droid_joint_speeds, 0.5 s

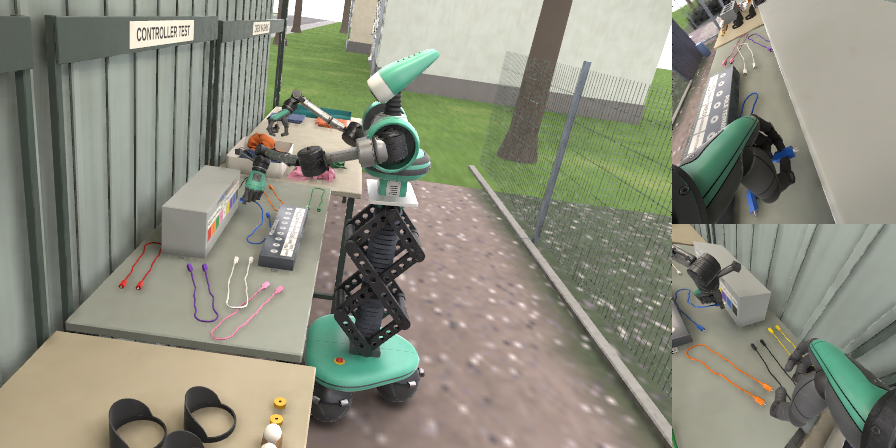R joints 36 57 -2 82 87 -91 -21, 489 -408 1070, -15 26 -96, 87 49 0, 14, tips 18 26 107, 17 67 107, 6 43 74, -10 40 66, -22 40 59. L joints 72 -1 -86 54 45 -103 156, 558 22 884, 26 -9 -96, 11 -99 12, 1, tips 18 -35 106, 19 -58 107, 6 -45 63, -10 -43 56, -22 -42 51. Torso joints 318. Base. Camera 243 2081 1646, -3 -93 -36, -99 -2 13

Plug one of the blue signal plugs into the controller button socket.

[0.00, 0.00, 0.00, 0.00, 0.00, 0.00, 0.00, 0.85, 0.000, 0.000, 0.000, 0.000, 0.000, 0.000, 0.000, 0.000, 0.000, 0.000, 0.000, 0.000, 0.000, 0.000, 0.000, 0.01, -0.02, 0.01, -0.05, 0.00, 0.04, -0.04, 1.00, 0.000, 0.000, 0.000, 0.000, 0.000, 0.000, 0.000, 0.000, 0.000, 0.000, 0.000, 0.000, 0.000, 0.000, 0.000, 0.000, 0.000, 0.000, 0.000]
